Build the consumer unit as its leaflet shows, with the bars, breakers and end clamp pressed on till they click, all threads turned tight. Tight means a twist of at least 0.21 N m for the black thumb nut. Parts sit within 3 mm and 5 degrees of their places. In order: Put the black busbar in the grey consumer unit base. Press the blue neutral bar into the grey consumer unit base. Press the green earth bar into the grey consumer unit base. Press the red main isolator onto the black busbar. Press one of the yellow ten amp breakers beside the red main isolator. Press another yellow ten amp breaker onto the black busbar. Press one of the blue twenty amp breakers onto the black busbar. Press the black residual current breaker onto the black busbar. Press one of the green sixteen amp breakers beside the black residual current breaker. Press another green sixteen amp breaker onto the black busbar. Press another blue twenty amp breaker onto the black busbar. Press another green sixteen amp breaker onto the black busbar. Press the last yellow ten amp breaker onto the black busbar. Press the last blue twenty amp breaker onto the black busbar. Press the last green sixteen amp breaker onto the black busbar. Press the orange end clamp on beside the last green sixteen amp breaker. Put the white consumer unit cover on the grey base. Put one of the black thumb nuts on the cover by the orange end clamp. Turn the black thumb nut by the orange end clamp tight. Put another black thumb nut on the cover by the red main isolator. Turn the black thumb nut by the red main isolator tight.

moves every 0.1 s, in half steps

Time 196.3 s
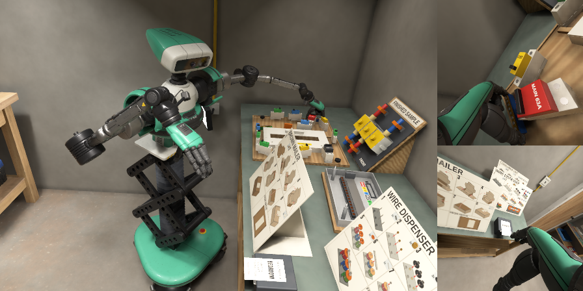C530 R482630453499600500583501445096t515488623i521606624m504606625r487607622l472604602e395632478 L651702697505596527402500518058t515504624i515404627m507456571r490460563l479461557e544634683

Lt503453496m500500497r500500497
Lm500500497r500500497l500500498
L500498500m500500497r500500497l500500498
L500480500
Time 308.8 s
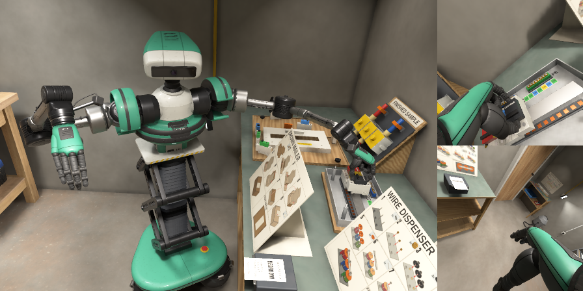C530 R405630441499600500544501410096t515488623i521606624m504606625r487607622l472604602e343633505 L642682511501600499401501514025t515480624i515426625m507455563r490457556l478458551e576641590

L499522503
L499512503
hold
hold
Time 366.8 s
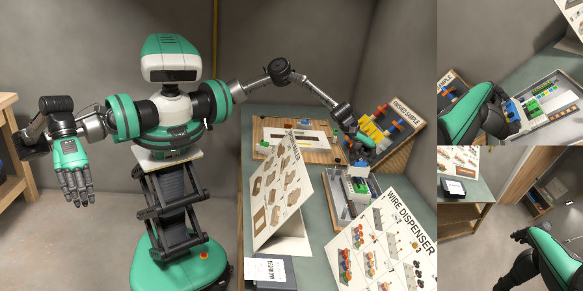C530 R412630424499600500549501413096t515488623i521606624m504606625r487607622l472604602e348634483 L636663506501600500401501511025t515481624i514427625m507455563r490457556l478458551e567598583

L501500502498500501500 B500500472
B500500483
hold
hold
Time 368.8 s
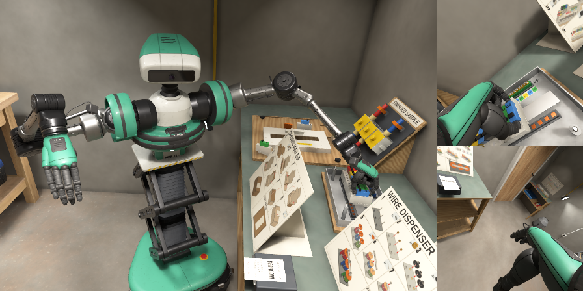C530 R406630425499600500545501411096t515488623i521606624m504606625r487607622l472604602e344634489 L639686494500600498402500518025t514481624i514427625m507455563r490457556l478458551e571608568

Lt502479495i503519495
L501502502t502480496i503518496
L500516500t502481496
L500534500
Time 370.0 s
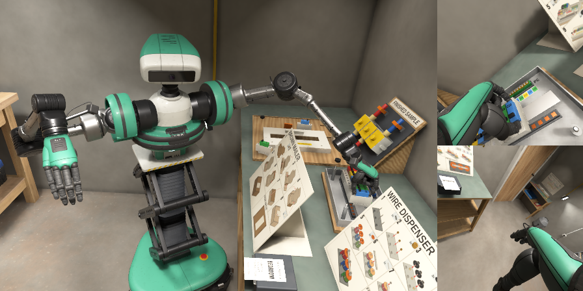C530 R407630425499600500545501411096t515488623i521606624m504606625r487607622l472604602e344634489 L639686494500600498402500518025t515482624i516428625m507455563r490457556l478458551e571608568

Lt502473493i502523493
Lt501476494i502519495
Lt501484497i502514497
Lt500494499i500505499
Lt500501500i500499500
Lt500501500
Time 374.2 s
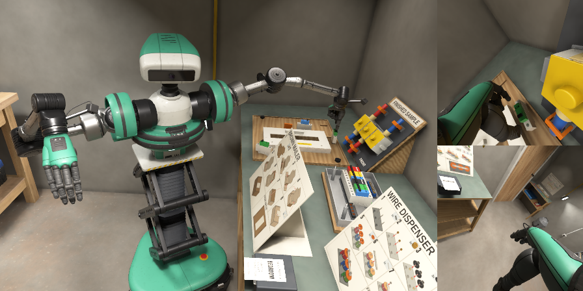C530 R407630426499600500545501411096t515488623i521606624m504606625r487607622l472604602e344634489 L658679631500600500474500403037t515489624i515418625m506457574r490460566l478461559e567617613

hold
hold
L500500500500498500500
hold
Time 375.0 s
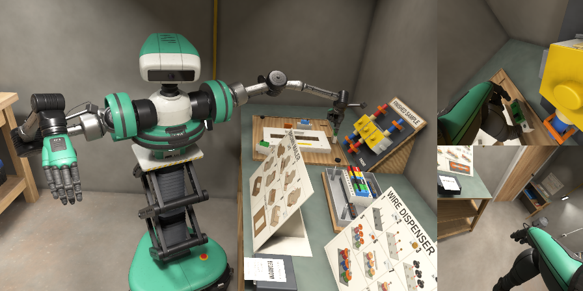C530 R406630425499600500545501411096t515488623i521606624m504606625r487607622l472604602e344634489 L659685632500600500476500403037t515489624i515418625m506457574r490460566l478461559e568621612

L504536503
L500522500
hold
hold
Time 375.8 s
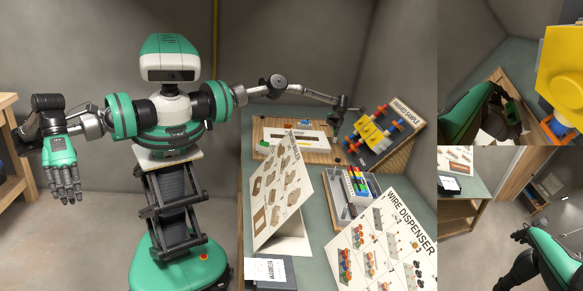C530 R406630425499600500545501411096t515488623i521606624m504606625r487607622l472604602e344634489 L659690633500600501476501403034t515487625i515419625m506457574r490460566l478461559e569624611

Lt501479497i502522497m500500498r500500498l501500498
Lt503460487i505539487m500500497r500500497
Lt506449477i508547477m500500497l501500497
Lt506452479i509544479m500500497r500500497
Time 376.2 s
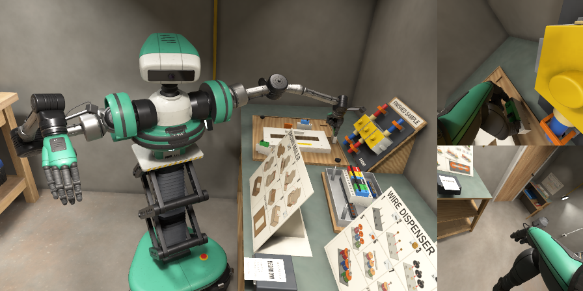C530 R406630425499600500545501411096t515488623i521606624m504606625r487607622l472604602e344634489 L659690632500600501476501403023t515480624i514427625m507457572r490460563l479461557e569624611

Li509546478m500500497r500500497l500500498
Lt504459484i508542483m500500497l500500498
Lt502467489i506536488m500500497r500500497l500499498
L501498502t501475493i505529492m500500497l501499498
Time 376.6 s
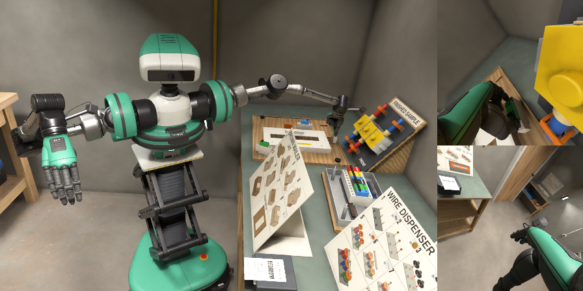C530 R406630425499600500545501411096t515488623i521606624m504606625r487607622l472604602e344634489 L659690632500600500476500403023t516479624i516426625m507456568r491460560l479460555e569624611

L501480502t500482496i502521496m500500497r500499497l500499498
L501456502t502487498i497515497m500500497l500499498
L500418500t503490498i499512498m500500497r499499498l500500498
L498394492500502500500t503492499i500509499m500499498l500499498
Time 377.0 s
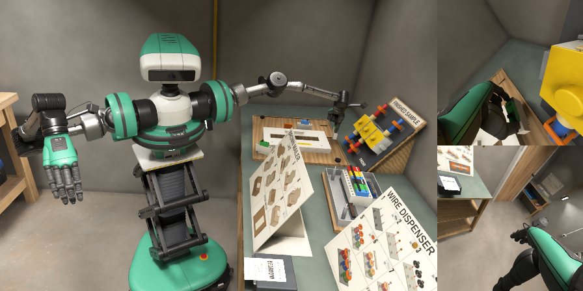C530 R407630426499600500545501411096t515488623i521606624m504606625r487607622l472604602e344634489 L659684633500600500477500403025t514481624i515426625m507456565r491459558l479459552e568620612

L494390467500512500500t502489498i501510498r499499499e481438503
L489406434500524500500t501484497i502516497r500498499e472428507
L482440404502536499500t501479496i502521495
L479470385500542500500t502476494i503524493
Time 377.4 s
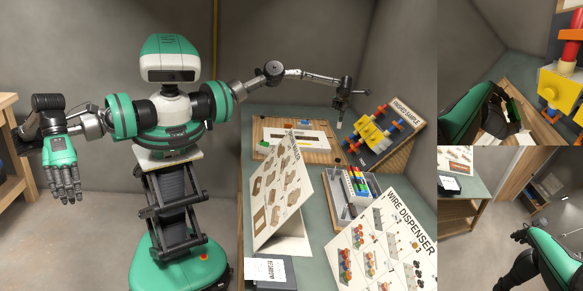C530 R406630425499600500545501411096t515488623i521606624m504606625r487607622l472604602e344634489 L657663621500600501462501407025t515481624i515427625m507455563r490457556l478458551e563607613

L478492374498546501500
L479498371498546501500t501478494i503522494
L479500371499546498500t501478495i503521495
L479498371497546499500
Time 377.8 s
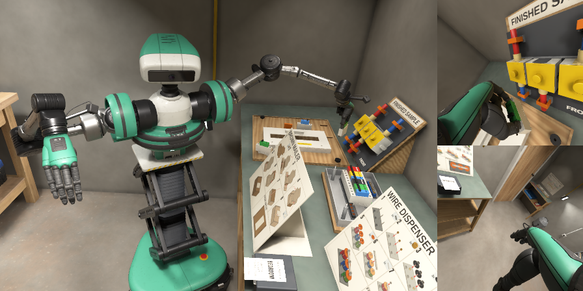C530 R406630426499600500545501411096t515488623i521606624m504606625r487607622l472604602e344634489 L653663595500600502435501424025t515481624i515427625m507455563r490457556l478458551e561602615

L479498371498546501500
L479498371498546501500t501479496i502520495e511504486
L479500371498546501500e513506482
L478498374497546499500t501480496
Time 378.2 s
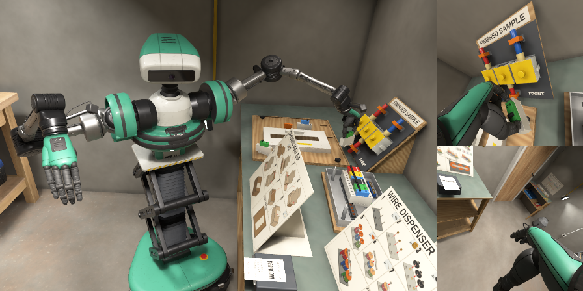C530 R406630425499600500545501411096t515488623i521606624m504606625r487607622l472604602e344634489 L648662569500600501414501449025t515481624i515427625m507455563r490457556l478458551e562603612

L479498376497544499500i502519496
L481498384499542498500t501482496i502518496
L485498409500534500500i502517496
L490500436498524501500t501484497i502516497
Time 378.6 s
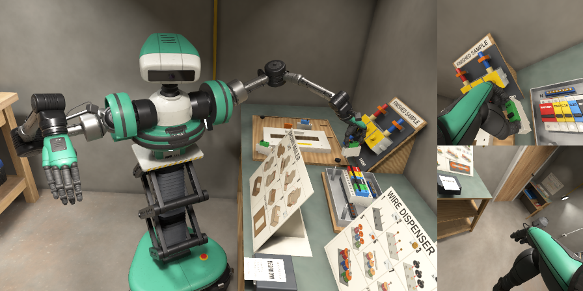C530 R406630425499600500545501411096t515488623i521606624m504606625r487607622l472604602e344634489 L644663546500600501403501475025t515481624i514427625m507455563r490457556l478458551e567607607

L494498467498512501500
L498498487
L500498500t501485497i503515497
Lt500486497
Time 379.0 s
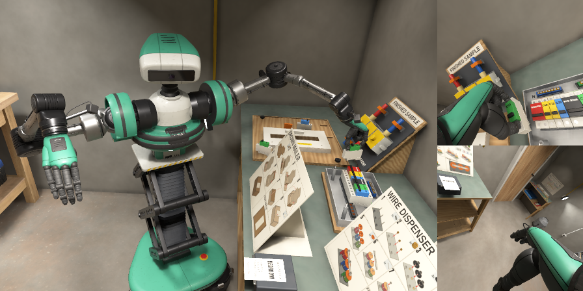C530 R406630425499600500545501411096t515488623i521606624m504606625r487607622l472604602e344634489 L644662541500600501402500480025t515481624i515426625m507455563r490457556l478458551e567608605

Lt500487498i502514497 B500500499
Lt501485497i502516496 B496501491
Lt502481496i502519495 B490504476
Lt502479496i502520495 B483507458
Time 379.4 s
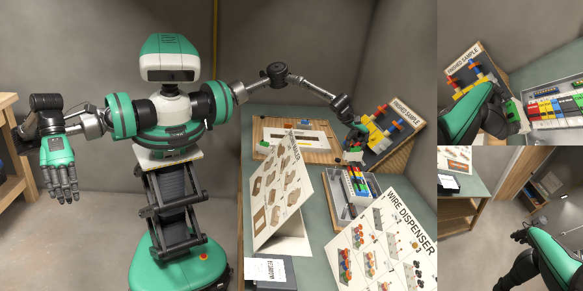C530 R403631427499600501543501410096t515488623i521606624m504606625r487607622l472604602e341634493 L643663537500600501401500483025t515481624i516427625m507455563r490457556l478458551e568608604

Lt502476495i502522494 B477510443
Lt502476494i502523494 B472511433
Li502522494 B471512429
Lt502479495i502521495 B472512431
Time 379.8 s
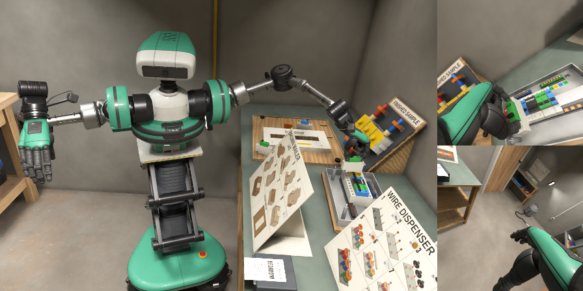C530 R378630450499600501526501404096t515488623i521606624m504606625r487607622l472604602e330634525 L634662515500600500400500501025t515481624i515427625m507455563r490457556l478458551e572608593

Lt502480496i503519496 B475511437
Lt502482496i503518496 B479509449
Lt501484497i502516497 B486506464
Lt501485497i501515496 B493503482
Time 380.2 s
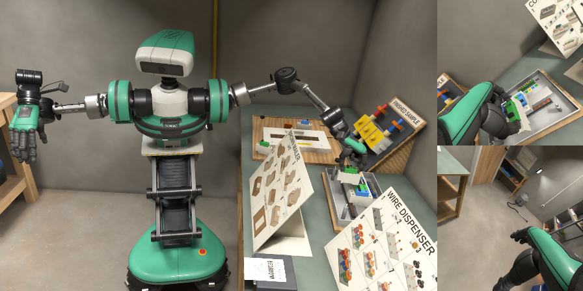C530 R361630472499600500512500401096t515488623i521606624m504606625r487607622l472604602e325634552 L624662498500600500401500516025t515481624i515427625m507455563r490457556l478458551e575608583

L500500496
Li502515497
Lt501482496i502518496
Lt502478495i503522495
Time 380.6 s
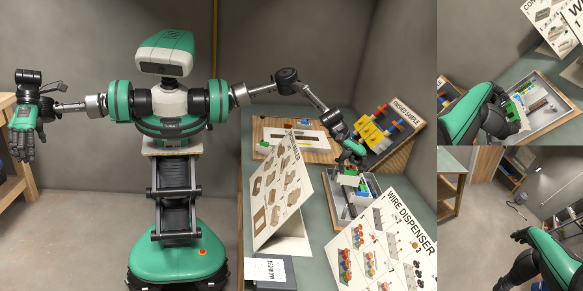C530 R360631472499600501511501401096t515488623i521606624m504606625r487607622l472604602e324634554 L623663495500600501401500517025t515481624i515426625m507455563r490457556l478458551e575608583

Lt502477495i503523494
hold
Lt501478495i503521495
Lt501479495
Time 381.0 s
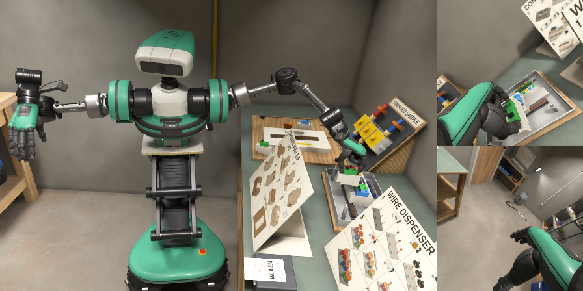C530 R360630472499600501511501401096t515488623i521606624m504606625r487607622l472604602e324634554 L623663496500600500401500517025t515481624i515427625m507455563r490457556l478458551e575608583

Lt501480495i503520495
Lt501481496i502519495
L508500498
L529502487t502480496i503520495
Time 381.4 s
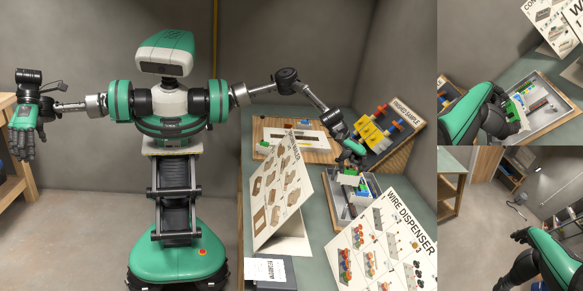C530 R360630472499600501511501401096t515488623i521606624m504606625r487607622l472604602e324634554 L623663496500600500401500517025t515481624i514427625m507455563r490457556l478458551e575608582

L554510475500498500500
L577524465
L575542466499498498500
L546568481t501479495i502521494
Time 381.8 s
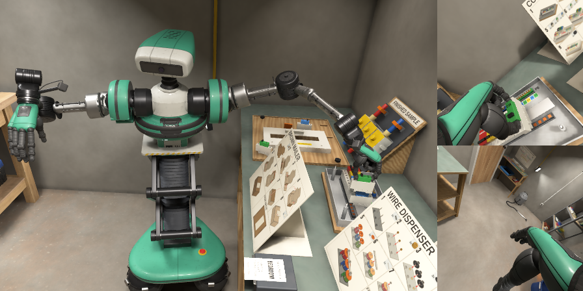C530 R360630472499600501511501401096t515488623i521606624m504606625r487607622l472604602e324634554 L636668490500600501401499516025t515481624i516427625m507455563r490457556l478458551e574609570

L518580495
L503574505t501478495i502522494
L500554504t502477495
L499536503i503522494
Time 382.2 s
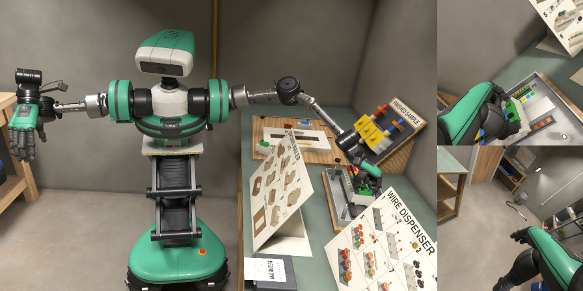C530 R360630472499600501511501401096t515488623i521606624m504606625r487607622l472604602e324634554 L639682489500600500401500516025t515481624i514427625m507455563r490457556l478458551e574613567

L500522500
Lt501478495i503521495
hold
L499498503t501479495i503520495
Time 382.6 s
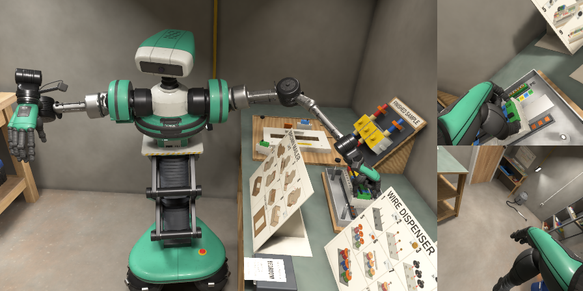C530 R360630472499600501511501401096t515488623i521606624m504606625r487607622l472604602e324634554 L639685489500600500401500516025t515481624i515427625m507455563r490457556l478458551e575614567

Lt501480496i503519496
Lt502481496
L500506500
L500522500
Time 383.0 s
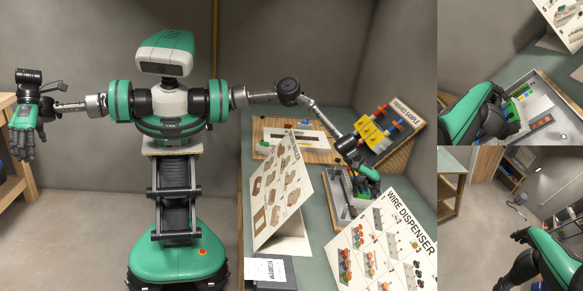C530 R360630472499600501511501401096t515488623i521606624m504606625r487607622l472604602e324634554 L639685489500600500401500516025t515481624i515427625m507455563r490457556l478458551e575614567

L500536500t502482497i502518496
L501548502
L503554505t502480496
L505554504t503479495i503521495
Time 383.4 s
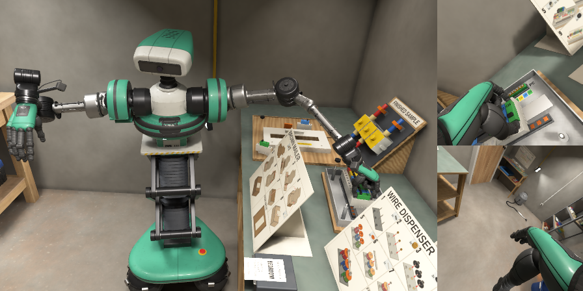C530 R359630473500600500511500401096t515488623i521606624m504606625r487607622l472604602e324634554 L638686489501600498401501516024t514480624i515426625m507455563r490457556l478458551e574615565

L505542504t503476494i503524493
L505514504t504474493i504527492
L504494503t504471492i504530491
L504490503t504468491i505532490
